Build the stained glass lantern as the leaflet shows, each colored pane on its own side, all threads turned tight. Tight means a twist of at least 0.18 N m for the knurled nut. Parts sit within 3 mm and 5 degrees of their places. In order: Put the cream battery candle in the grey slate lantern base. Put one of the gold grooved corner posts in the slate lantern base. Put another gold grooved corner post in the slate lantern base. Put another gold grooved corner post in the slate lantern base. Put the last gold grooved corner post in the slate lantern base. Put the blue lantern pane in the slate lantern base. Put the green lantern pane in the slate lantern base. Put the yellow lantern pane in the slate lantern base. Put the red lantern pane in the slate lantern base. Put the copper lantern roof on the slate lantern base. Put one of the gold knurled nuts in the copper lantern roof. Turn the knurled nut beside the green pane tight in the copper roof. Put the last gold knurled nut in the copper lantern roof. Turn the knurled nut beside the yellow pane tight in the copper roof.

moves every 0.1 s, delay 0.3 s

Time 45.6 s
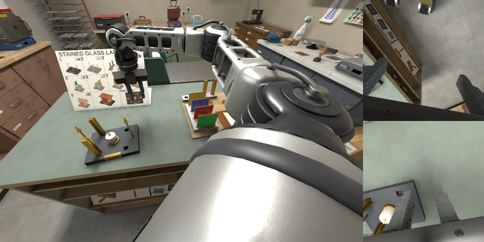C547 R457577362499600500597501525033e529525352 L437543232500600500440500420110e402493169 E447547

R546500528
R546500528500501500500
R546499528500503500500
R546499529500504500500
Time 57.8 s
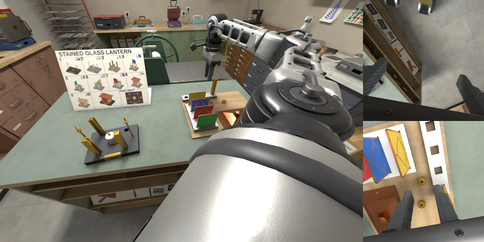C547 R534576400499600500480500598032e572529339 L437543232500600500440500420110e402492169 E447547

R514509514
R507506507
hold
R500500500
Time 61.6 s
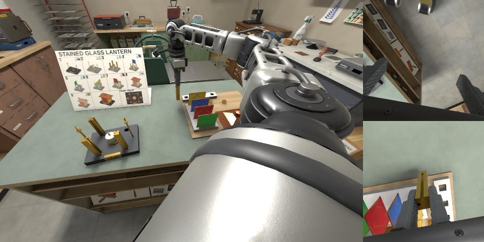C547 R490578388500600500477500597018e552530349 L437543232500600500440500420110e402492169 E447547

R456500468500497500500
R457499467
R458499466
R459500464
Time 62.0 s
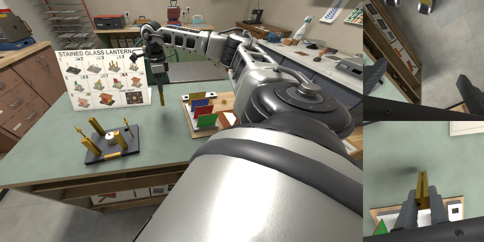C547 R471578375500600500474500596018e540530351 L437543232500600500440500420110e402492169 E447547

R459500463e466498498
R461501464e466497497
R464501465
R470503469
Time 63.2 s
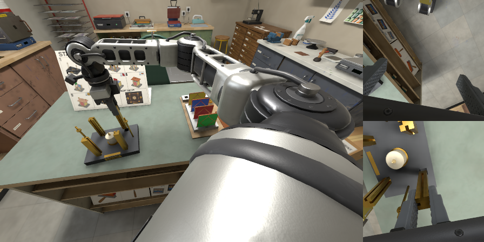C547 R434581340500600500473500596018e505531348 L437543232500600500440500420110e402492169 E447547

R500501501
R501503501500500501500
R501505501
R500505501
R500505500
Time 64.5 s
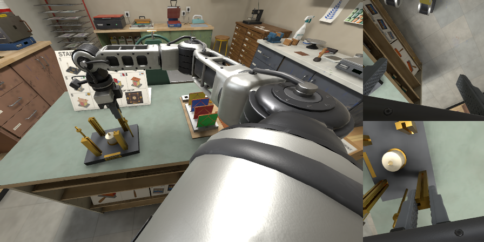C547 R434586341499600500472500596018e506533348 L437543232500600500440500420110e402492169 E447547

R500505500
R500505500
R500505500500500500512
hold
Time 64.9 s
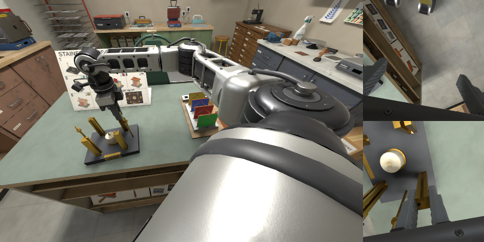C547 R434589341499600500472500596018e506535348 L437543232500600500440500420110e402492169 E447547

R500501500
hold
hold
hold
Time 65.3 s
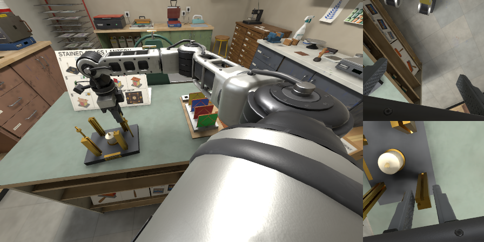C547 R434590341499600500472500596030e506535348 L437543232500600500440500420110e402492169 E447547

R500489500
R502478500
R511474504
R523477509500500500492
R536485514
R546492517499501500500
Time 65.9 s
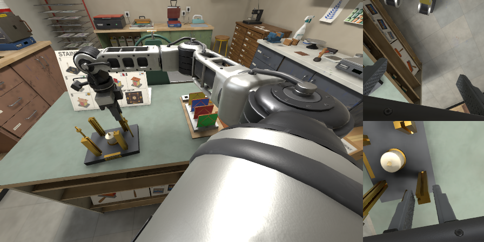C547 R435584341499600500472500596030e508532349 L437543232500600500440500420110e402492169 E447547

R552498519499502499500
R553500520500502499500
R553501520500502499500
R553502520
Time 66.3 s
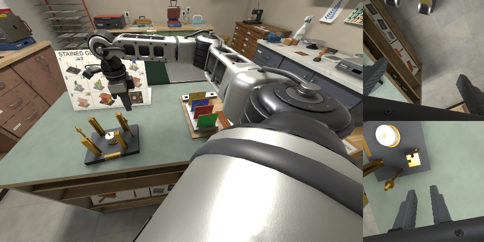C547 R448579346499600500473500596022e521531352 L437543232500600500440500420110e402492169 E447547

R553503520500502500500
R552503519500502500500
R552502519500503499500
R552502520500504499500
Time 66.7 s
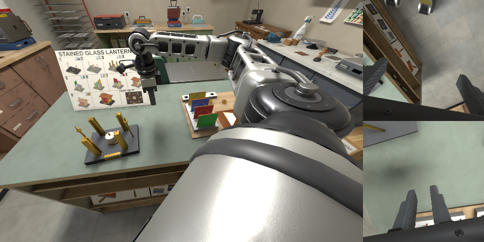C547 R471579355499600500476500597022e543531351 L437543232500600500440500420110e402492169 E447547

R551503519
R549504518
R543505516
R537506514
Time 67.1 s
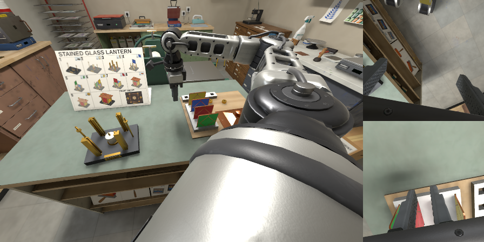C547 R496581364500600500480500598022e568530342 L437543232500600500440500420110e402492169 E447547

R528508511
R519509507
R510506504
hold
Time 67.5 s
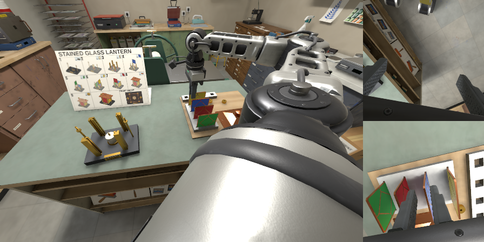C547 R514583371500600500481500598022e578528335 L437543232500600500440500420110e402492169 E447547

hold
hold
R499506499
R499512499
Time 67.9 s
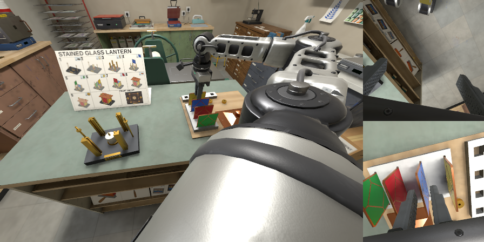C547 R518585372500600500481500598022e579528334 L437543232500600500440500420110e402492169 E447547

R500515499
R500514500
R500511500
R500509500
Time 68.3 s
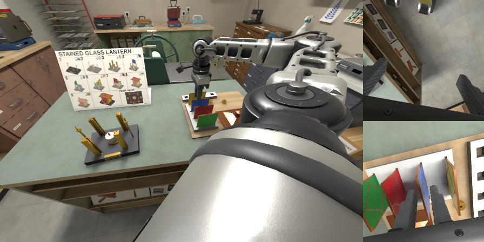C547 R517588372500600500480500598022e579528334 L437543232500600500440500420110e402492169 E447547

hold
hold
hold
R500500500500500500478
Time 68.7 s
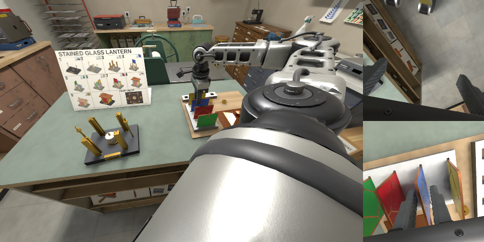C547 R518593372500600500481500598022e578528334 L437543232500600500440500420110e402492169 E447547

hold
hold
hold
hold
hold
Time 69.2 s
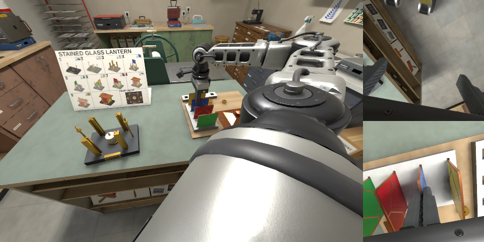C547 R517593372500600500481500598002e578528334 L437543232500600500440500420110e402492169 E447547

R500489500
R499478499
R492469497
R483467494
R470469490
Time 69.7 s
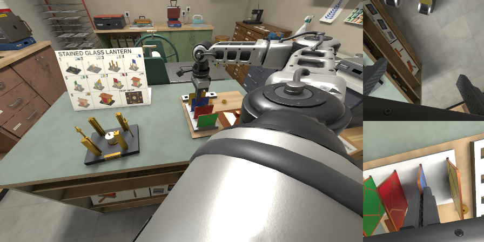C547 R517590372500600500481500598002e579528334 L437543232500600500440500420110e402492168 E447547

R459473486499499500500
R453478483
R451482482500499500500e462499522 Le500500501
R449484482500498500500e458496520
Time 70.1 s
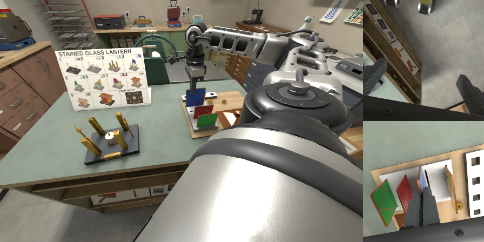C547 R508577369500600500480500598002e575528337 L437543232500600500440500420110e402492169 E447547

R449484482e455495518
R449487482500499500500e454496515
R449487482
R449487482500498500500
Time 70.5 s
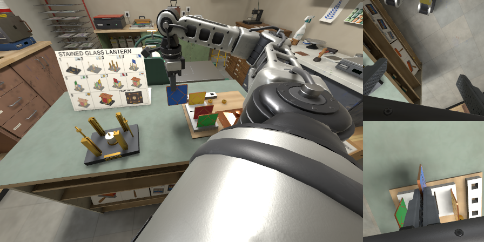C547 R487569361500600500478500598002e559528346 L437543232500600500440500420110e402492169 E447547

R449486481
R449486481500497501500
R449487482501496501500
R449487482e451485492
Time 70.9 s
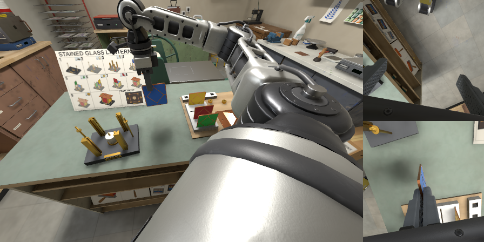C547 R465563353501600500476501597002e537526352 L437543232500600500440500420110e402492169 E447547

R449488481500499500500e450478487
R450489482
R452493483
R457498485
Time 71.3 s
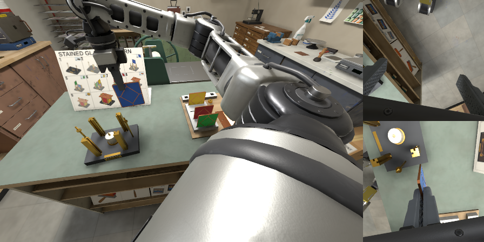C547 R443557345501600500473500596002e515522350 L437543232500600500440500420110e402492169 E447547

R464503487
R476510491
R486514495
R494510499
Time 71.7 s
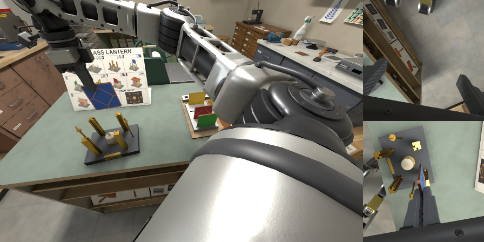C547 R424555338501600500472500596002e495517342 L437543232500600500440500420110e402492169 E447547

hold
hold
hold
R500501500
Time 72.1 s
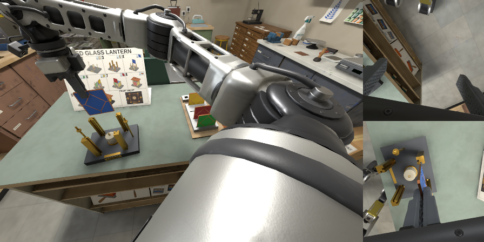C547 R418559336500600500472500596002e489519339 L437543232500600500440500420110e402492169 E447547

R500503501
R500504501
R500505500
R500505500
R500505500
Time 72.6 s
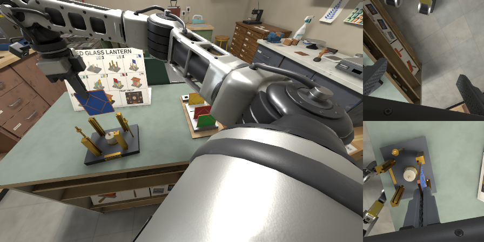C547 R418560336500600500472500596002e489519339 L437543232500600500440500420110e402492169 E447547

R500505500
R500505500
R500505500
R500505500
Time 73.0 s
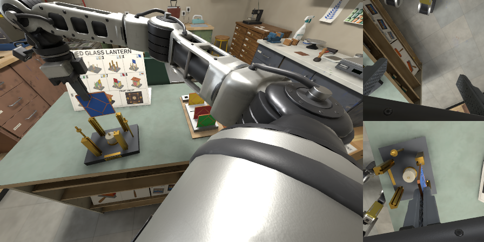C547 R418563336500600500472500596002e489520339 L437543232500600500440500420110e402492169 E447547

R500505500
R500505500
R500504500
hold
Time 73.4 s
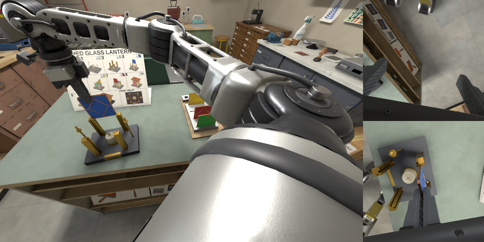C547 R418565336500600500472500596002e489521339 L437543232500600500440500420110e402492169 E447547

hold
hold
R500510500
R501520500
R501528500
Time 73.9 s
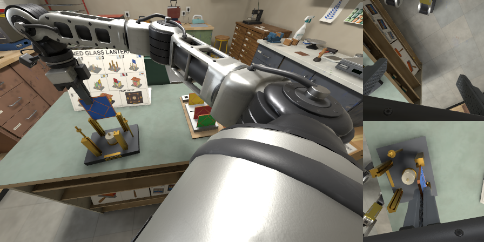C547 R418566336500600500472500596002e489522339 L437543232500600500440500420110e402492169 E447547

R501530499
R500530500
R500526500
R500521500
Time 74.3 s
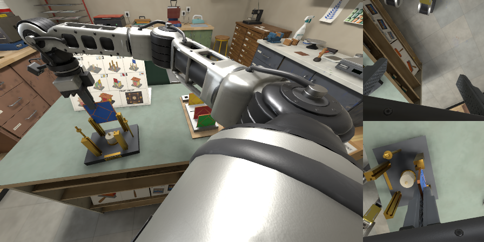C547 R418573336500600500472500596002e490525340 L437543232500600500440500420110e402492169 E447547

R500518500
R500514500
R500511500500500500514
R500505500
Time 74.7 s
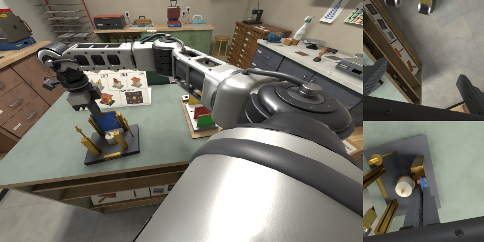C547 R418585336500600500472500596002e490531340 L437543232500600500440500420110e402492169 E447547

hold
hold
hold
hold
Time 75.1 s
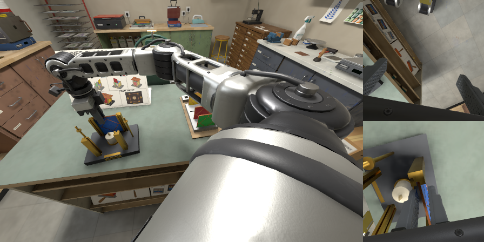C547 R418589336500600500472500596016e490533340 L437543232500600500440500420110e402492169 E447547

R500490500
R502479500
R509472501
R519473501500500500506
R532479503
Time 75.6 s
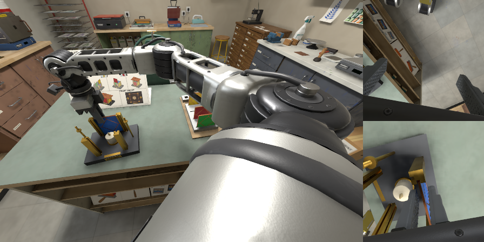C547 R418587336500600500472500596016e490532340 L437543232500600500440500420110e402492169 E447547

R544487504500501500500
R551493505
R554498504
R554502504499501499500
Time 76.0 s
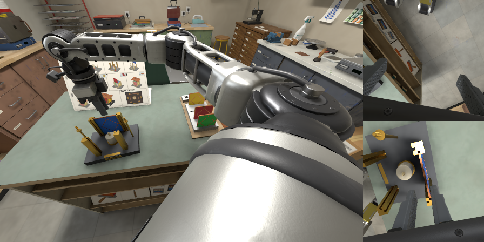C547 R428577337500600500473500596022e498528345 L437543232500600500440500420110e402492169 E447547

R554504504499502499500
R554504505
R554504505500502499500
R554505504
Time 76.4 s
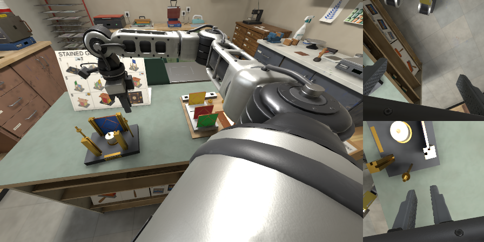C547 R451576339499600500474500597022e519528351 L437543232500600500440500420110e402492169 E447547

R554505504499502499500
R553505505499503500500
R553504505500504500500
R553504504
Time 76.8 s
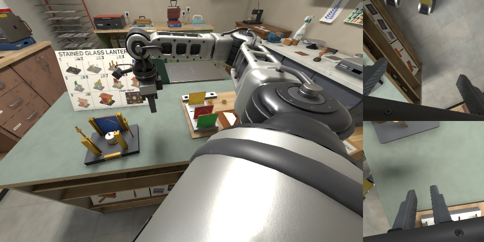C547 R474578341500600501476499597022e542529351 L437543232500600500440500420110e402492169 E447547

R553505504
R551506504
R548506504e542500466
R542506503e534501468
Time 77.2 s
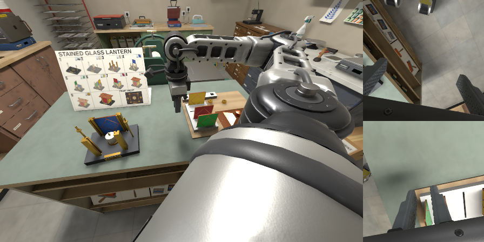C547 R500580343499600500480499598022e572529339 L437543232500600500440500420110e402492169 E447547

R535507503e527502472
R527509502
R519509502
R510506501
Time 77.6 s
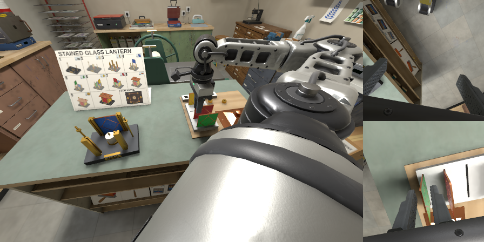C547 R516582345499600500480499598022e585529328 L437543232500600500440500420110e402493169 E447547

hold
hold
hold
R499506501
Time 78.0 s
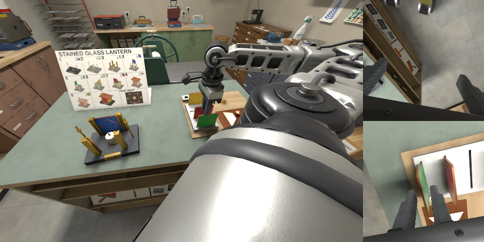C547 R523585345500600500480500598022e591529320 L437543232500600500440500420110e402492169 E447547

R499512501
R500514501
R500514500
R500512500
R500509500
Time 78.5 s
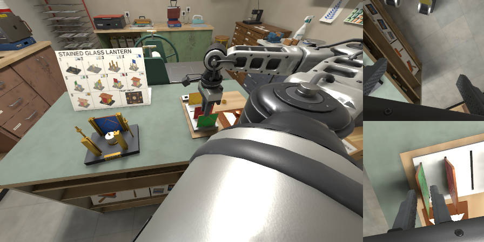C547 R523587345500600500480500598022e591529321 L437543232500600500440500420110e402492169 E447547

R500505500
hold
hold
R500499500500500500478
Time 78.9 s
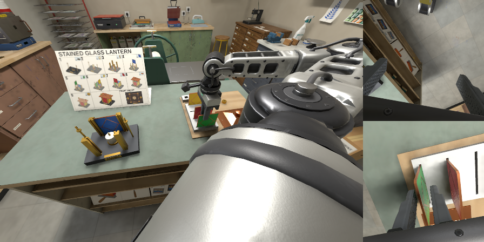C547 R523593345500600500480500598022e590528321 L437543232500600500440500420110e402492169 E447547

hold
R500500500
hold
hold
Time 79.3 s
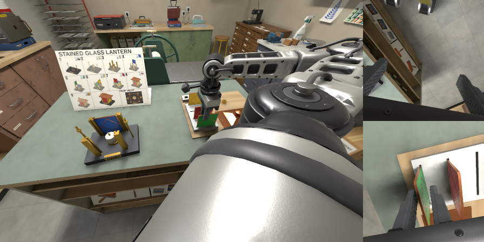C547 R523593345500600500480500598002e590528321 L437543232500600500440500420110e402492169 E447547

hold
R500489500
R499477500
R495468499
R488464497500498500500
R476463494499492500500
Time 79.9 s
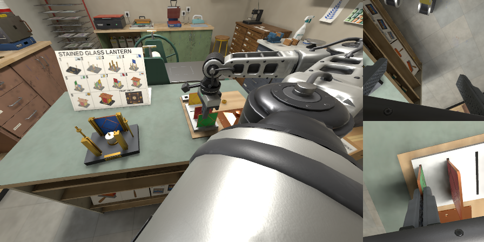C547 R523591345500600500480500598002e591528321 L437543232500600500440500420110e402492169 E447547

R464465491499487500500
R456471489500483499500
R451476488500480500500
R449481487500478500500
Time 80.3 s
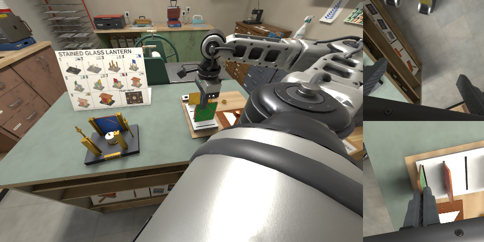C547 R515575344500600500473500596002e583529330 L437543232500600500440500420110e402492169 E447547

R448484487500477500500e444493530
R447486487500475500500
R447486487500474501500
R447487486500474501500
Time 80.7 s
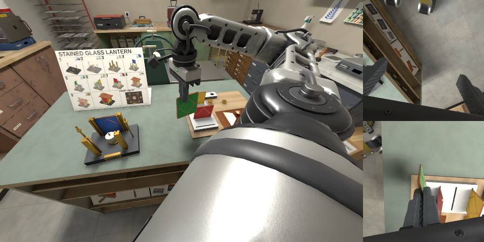C547 R497565339500600500449500586002e567528342 L437543232500600500440500420110e402492169 E447547

R447487486500474501500
R447487487500473501500
R447486487500473500500e446483497
R447486486500474500500e448474491
